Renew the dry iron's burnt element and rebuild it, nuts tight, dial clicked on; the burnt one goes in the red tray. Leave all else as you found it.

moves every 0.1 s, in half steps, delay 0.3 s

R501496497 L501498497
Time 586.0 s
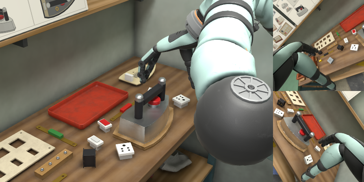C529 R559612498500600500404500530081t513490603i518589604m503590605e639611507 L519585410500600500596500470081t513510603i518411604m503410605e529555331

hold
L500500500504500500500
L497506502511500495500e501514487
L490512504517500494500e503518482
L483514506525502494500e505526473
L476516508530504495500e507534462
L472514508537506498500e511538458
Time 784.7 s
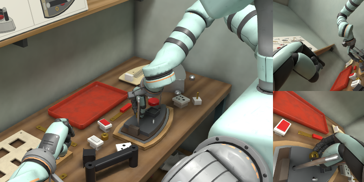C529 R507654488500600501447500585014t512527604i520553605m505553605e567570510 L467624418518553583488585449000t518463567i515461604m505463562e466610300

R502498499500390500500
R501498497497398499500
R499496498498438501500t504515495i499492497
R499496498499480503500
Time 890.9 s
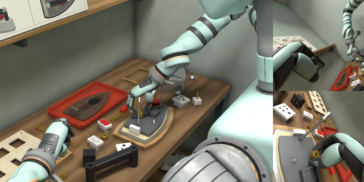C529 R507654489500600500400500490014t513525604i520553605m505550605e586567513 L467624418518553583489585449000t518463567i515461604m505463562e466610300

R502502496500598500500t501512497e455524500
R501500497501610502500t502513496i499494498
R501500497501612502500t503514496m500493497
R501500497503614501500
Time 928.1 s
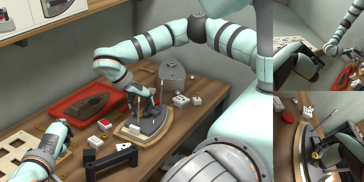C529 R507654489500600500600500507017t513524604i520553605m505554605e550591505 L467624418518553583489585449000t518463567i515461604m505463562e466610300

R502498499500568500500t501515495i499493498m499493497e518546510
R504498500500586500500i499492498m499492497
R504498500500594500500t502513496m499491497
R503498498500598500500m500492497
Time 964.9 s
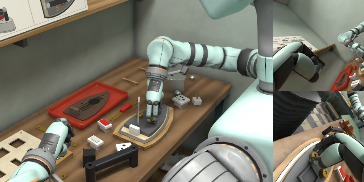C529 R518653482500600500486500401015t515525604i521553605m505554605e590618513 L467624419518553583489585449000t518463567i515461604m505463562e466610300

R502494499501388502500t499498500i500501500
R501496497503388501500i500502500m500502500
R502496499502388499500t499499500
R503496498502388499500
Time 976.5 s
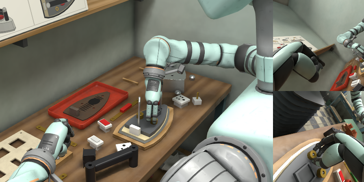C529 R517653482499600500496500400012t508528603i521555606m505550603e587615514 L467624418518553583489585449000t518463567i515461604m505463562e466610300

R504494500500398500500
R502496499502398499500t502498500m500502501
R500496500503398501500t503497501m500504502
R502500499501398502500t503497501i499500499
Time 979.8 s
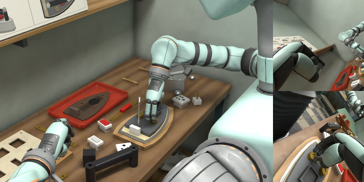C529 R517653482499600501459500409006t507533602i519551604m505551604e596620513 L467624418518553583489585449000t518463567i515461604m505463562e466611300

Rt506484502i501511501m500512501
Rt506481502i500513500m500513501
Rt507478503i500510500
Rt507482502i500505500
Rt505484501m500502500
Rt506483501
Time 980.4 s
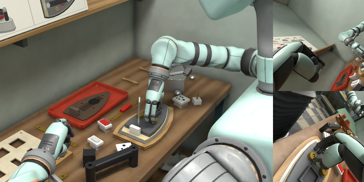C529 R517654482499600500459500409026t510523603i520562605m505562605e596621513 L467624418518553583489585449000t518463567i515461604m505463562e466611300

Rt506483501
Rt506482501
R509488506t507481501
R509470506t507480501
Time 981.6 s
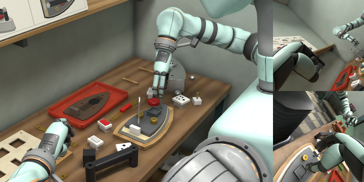C529 R525630490499600500469500405041t513512605i520565605m505565605e600606516 L467624418518553583489585449000t518463567i515461604m505463562e466610300

R577502581501466497500
R576508580502466499500
R571528576502468499500
R564552568502472499500
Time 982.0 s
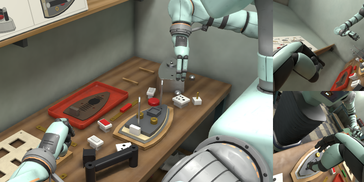C529 R542628508499600499493499400039t513513605i520565605m505565605e610594515 L468624419518553583489585449000t518463567i515461604m505463562e466610300

R550572549502478499500
R534586531502486496500
R518580517502492496500
R508560505
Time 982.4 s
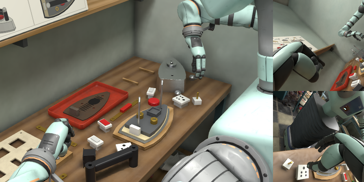C529 R555638522498600499514499401039t513514605i520565605m505565605e614590514 L467624419518553583489585449000t518463567i515461604m505463562e466610300

R504534500
R503510498
R501500497501500502500
hold
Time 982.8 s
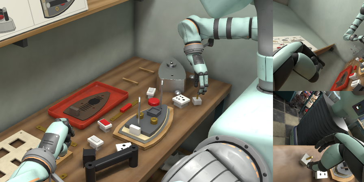C529 R557652525500600499518499402039t513514605i520565605m505565605e613596515 L467624419518553583489585449000t518463567i515461604m505463562e466610300

hold
hold
R502512499
R502528499
R502536499502500499500
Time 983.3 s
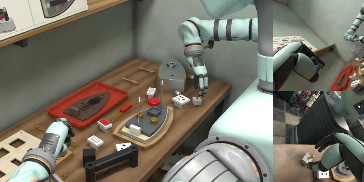C529 R557653525499600500518500402039t513514605i520565605m505565605e613596515 L467624419518553583489585449000t518463567i515461604m505463562e466610300

R502536499
R501530497
R501524497
R502512499
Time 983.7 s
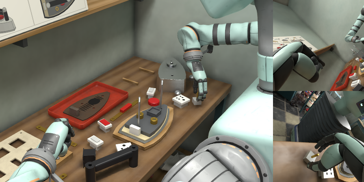C529 R557659525500600500518500402039t513514605i520565605m505565605e612600515 L467624419518553583489585449000t518463567i515461604m505463562e466610300

hold
R502506499
Rt500501500
Rt500503500i500498500m500498500
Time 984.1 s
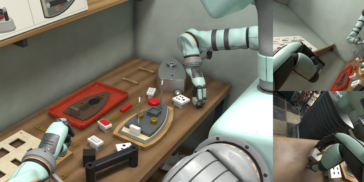C529 R557663524500600500518500402039t513513605i520565605m505564605e612601515 L467624418518553583489585449000t518463567i515461604m505463562e466610300

R503496501t500505500i500496500m500496500
R503486501
R502484499t500505500i500495500m500496500
Rt500505500i500496500m500496500
Ri500496500m500496500
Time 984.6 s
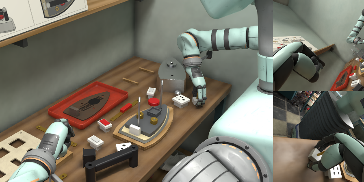C529 R557662525500600500518500402033t513516605i520562605m505561605e612601515 L467624419518553583489585449000t518463567i515461604m505463562e466610300

Rt500504500i500496500m500496500
Rt500505500i500496500m500496500
Rt499500500i500496500m500501500
Rt500504499i500499500m500499500
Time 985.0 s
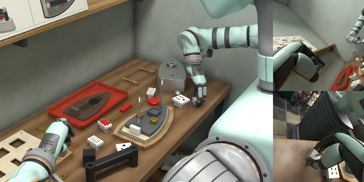C529 R557661525500600500518500402024t513521605i520557605m505557605e612600515 L467624419518553583489585449000t518463567i515461604m505463562e466610300

R502494499t500509498i499497499m500497499
R502476499t501514496i499496498m500494498
R501452497i499495498
R501420497500498500500i499493499m500493498
R498394497i499493499
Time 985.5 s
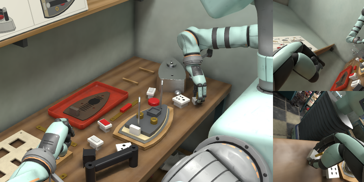C529 R557659525500600500518500402022t513522604i520556605m505557605e613599515 L467624419518553583489585449000t518463567i515461604m505463562e466610300

R496382493500496500500
R491380489500494500500
R484388482497490499500
R475406475497484499500
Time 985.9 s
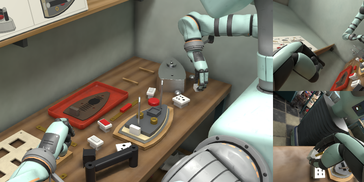C529 R557642524500600501519501402021t513523604i520556606m506556605e614589514 L468624419518553583489585449000t518463567i515461604m505463562e466610300

R460438466500476500500
R444468453500466500500
R427482437500456500500e414482509
R414484427500448500500e395468502
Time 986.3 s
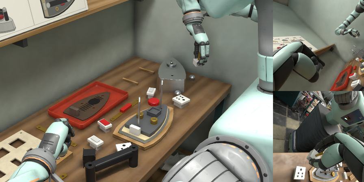C529 R552620521500600500528500404021t513522604i520556605m506556605e608582515 L468624419518553583489585449000t518463567i515461604m505463562e466610300

R412482423500448500500e389458492
R416484427500450500500e394454482
R435496442498460501500e409468479
R452514457498470501500
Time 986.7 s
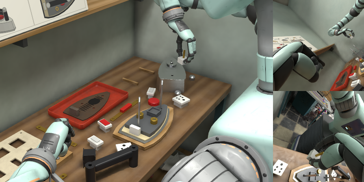C529 R535616507500600500560500420021t513522604i520556605m506556605e587576516 L467624419518553583489585448000t518463567i515461604m505463562e466610300

R469552473499480503500
R479588482499486503500
R488608489
R496606493501496502500
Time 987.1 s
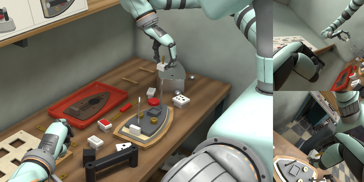C529 R521618495501600500580499439021t513522604i520556605m506556605e571575513 L467624418518553583489585449000t518463567i515461604m505463562e466610300

R501584497501498502500
R503558498
R503528498t502512497m499494498
hold
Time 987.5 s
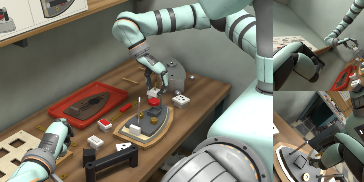C529 R518641493501600500583500444021t513522604i520556605m506556605e568588513 L467624419518553583489585449000t518463567i515461604m505463562e466610300

hold
hold
R503508501499498498500
R503516501495498496500
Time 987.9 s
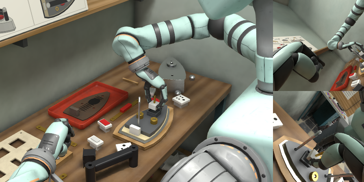C529 R518647493500600500583500444021t513522604i520556605m505556605e568590513 L467624418518553583489585449000t518463567i515461604m505463562e466610300

R503518501
R503514501
R502506499
hold
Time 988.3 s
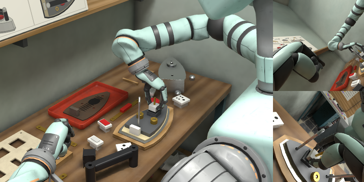C529 R519650493502600498583497445021t513522604i520556605m505556605e567592513 L467624418518553583489585449000t518463567i515461604m505463562e466610300

hold
hold
R502500499t500506499i500497499m500497499
Rt500499500i500499500m500499500
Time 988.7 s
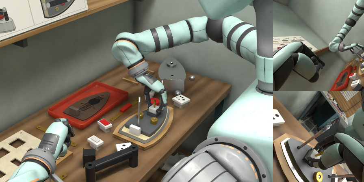C529 R519651493502600498583497445021t514522604i520556605m505556605e566592513 L467624418518553583489585449000t518463567i515461604m505463562e466610300

Ri500501500m500501500
Rt500498500i500502500m500502500
Rt500498500i500503500m500503500
Rt500497500i500503500m500503500
Rt500494500i500507500m500507500
hold
Rt499496500
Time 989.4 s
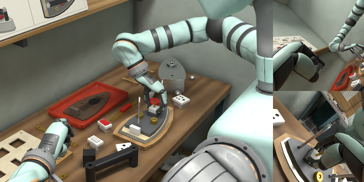C529 R519652493502600498583497445026t513520604i520559606m505558605e566593513 L467624418518553583489585449000t518463567i515461604m505463562e466610300

hold
hold
hold
hold
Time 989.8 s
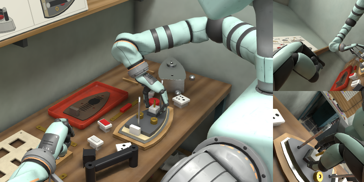C529 R519652493502600498583497445038t513514604i520565606m505565605e566593513 L467624418518553583489585449000t518463567i515461604m505463562e466610300

hold
R503476501t500495500i500505500m500505500
R503452501
R503424501500498500500i500504500
R505402504500496500500
R507394519500490500500
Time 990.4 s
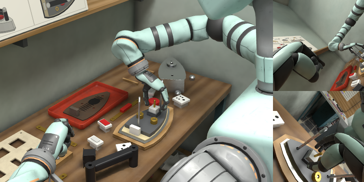C529 R519647494502600498583498445045t513511604i520568606m505568605e567590513 L467624419518553583489585449000t518463567i515461604m505463562e466610300

R512396537502480499500
R518418562502466499500e499402472 Le498498504
R524444587500456500500e498404466
R528470605500448500500e498430471
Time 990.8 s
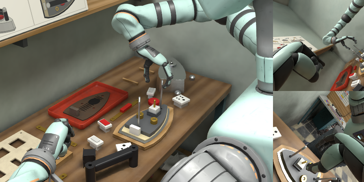C529 R520625498502600499588498452048t513509604i520569606m505570605e569573511 L467624418518553583489585449000t518463567i515461604m505463562e466611300

R531492613503442501500
R530502616503440501500
R530504616503440501500
R530504616503440501500
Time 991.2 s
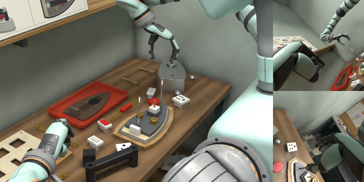C529 R525618519501600499599499487048t513509604i520569606m505570605e570558506 L467624418518553583489585449000t518463567i515461604m505463562e466610300

R530504616503440501500e521516515
R532508615504440502500e529522520
R531516613504442502500e532528520
R528536605503446501500
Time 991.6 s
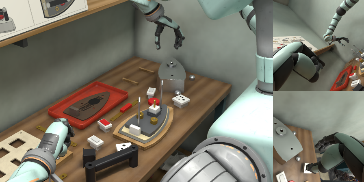C529 R531619545501600498595500531048t513509604i520569606m505570605e575558508 L467624418518553583489585449000t518463567i515461604m505463562e466610300

R524560591503454501500
R517582565504466502500
R513592539504478502500
R507578519
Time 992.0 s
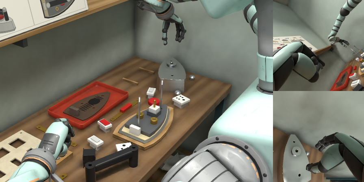C529 R537627567501600499576500565048t513509604i520569606m505570605e580565512 L467624418518553583489585449000t518463567i515461604m505463562e466610300

R503554505501496502500
R502528499
hold
hold
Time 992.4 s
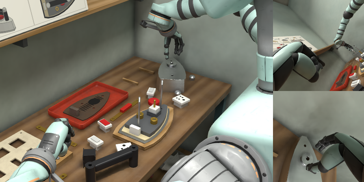C529 R539644573500600499569500572048t513509604i520569606m505570605e580574514 L467624419518553583489585449000t518463567i515461604m505463562e466610300

hold
R502512499
R503524498
R503526498
R502520499
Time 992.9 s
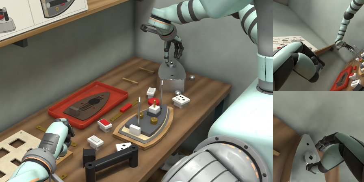C529 R538645573500600500569500573048t513509604i520569606m505570605e580576515 L467624419518553583489585449000t518463567i515461604m505463562e466610300

R502510499
hold
hold
hold
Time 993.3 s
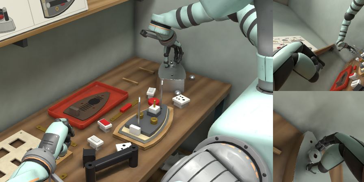C529 R539650573500600500569500573048t513509604i520570605m505570605e579578515 L467624418518553583489585449000t518463567i515461604m505463562e466610300

Rt500507500i500495500m500495500
Rt500512500i500489500m500489500
Rt500513500i500488500m500488500
Rt500512500i500488500m500488500
Rt500503500i500496500m500501500
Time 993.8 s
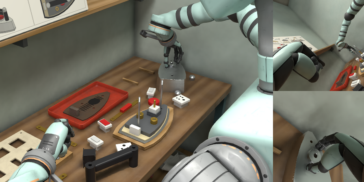C529 R539650573500600500569500573043t512512605i520568606m505566605e579578515 L467624418518553583489585449000t518463567i515461604m505463562e466610300

Rt501510498i499499499m500497498
Rt502520495i499495498m500492497
Rt503526492i499491497m500488496
R504500502498500497500t503524492
R504490502493500493500t503526492i499488498m500486496
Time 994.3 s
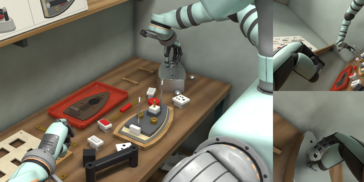C529 R538650573500600500569500573031t512517605i520561605m505561605e579578515 L467624418518553583489585449000t518463567i515461604m505463562e466610300

R501476502491500494500
R501458497t502522494i498488498
R502436492t501520494i498490498m499488496
R501414487500502500500t501519495i498491498m499489496
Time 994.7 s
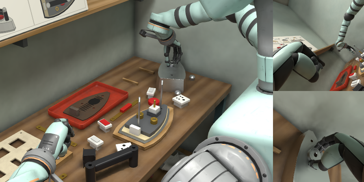C529 R538648573503600496569501573029t513519604i521561605m506560605e578577515 L467624419518553583489585448000t518463567i515461604m505463562e466610300

R498402478499504498500t501522494i498490498m499488496
R492398460499506498500t502524492i499489497m500487495
R486408440500512500500t502526492i499488497m500486495
R482426419500516500500
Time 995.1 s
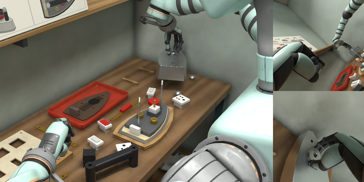C529 R538632571503600495570501572029t513518605i520560605m505560605e580569513 L468624419518553583489585449000t518463567i515461604m505463562e466610300

R479448402499518498500t502525492
R475468393497522499500
R473478389497522499500
R473482389497522499500
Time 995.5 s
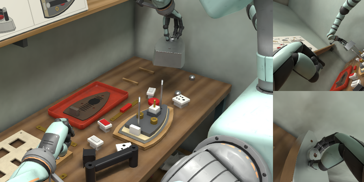C529 R534616554502600496577501564029t513518605i521560605m505560605e582558509 L467624419518553583489585449000t518463567i515461604m505463562e466610300

R474482387497522499500
R474482387497522499500
R475482388499522498500
R475482388497522499500
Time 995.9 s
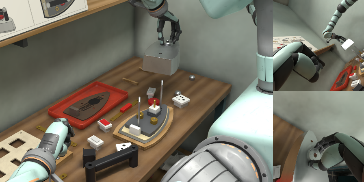C529 R528613531501600495586501551029t513518605i521560605m505560605e578552505 L467624419518553583489585449000t518463567i515461604m505463562e466610300

R476488390497522499500
R477494396497520499500
R480502416497516499500
R488514444497512499500e470528505
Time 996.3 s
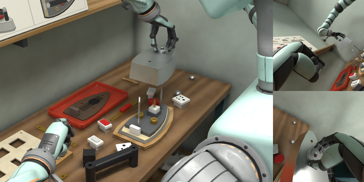C529 R522610507501600495593501536029t513518605i521560605m505560605e571549502 L467624418518553583489585449000t518463567i515461604m505463562e466610300

R494516468e481526507
R500508488
R502500496
R503498498498502501500
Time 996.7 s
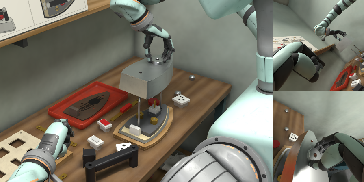C529 R518612493501600495596500528029t513518605i521560605m505560605e565553501 L467624418518553583489585449000t518463567i515461604m505463562e466610300

hold
hold
hold
R502510499499496498500
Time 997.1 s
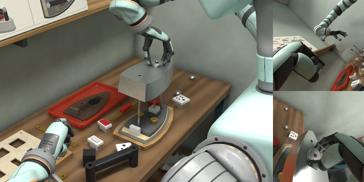C529 R518613493501600494596501527029t513518605i521560605m505560605e565553502 L467624418518553583489585449000t518463567i515461604m505463562e466610300

R502526499501492497500
R502538499
R502546499
R503548501500500500500
R503540501
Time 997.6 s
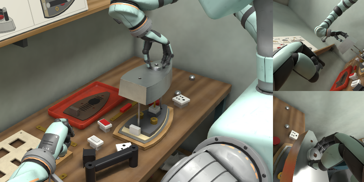C529 R518617493502600494595499531029t513518605i521560605m505560605e563557503 L467624418518553583489585449000t518463567i515461604m505463562e466610300

R503520498
R503504498
hold
Rt501525491m500486494
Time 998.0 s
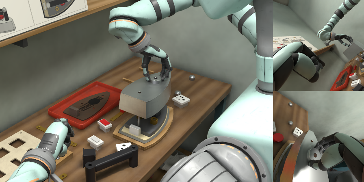C529 R518627493503600494595499531029t513518605i521560605m505560605e561562505 L467624419518553583489585449000t518463567i515461604m505463562e466610300

hold
R503504501
R501510502
R502512499
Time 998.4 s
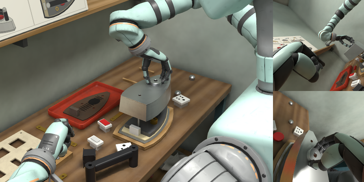C529 R518628493503600494595499531029t513519604i521560605m506560605e561563505 L467624418518553583489585449000t518463567i515461604m505463562e466610300

R502512499
hold
R503500501
hold
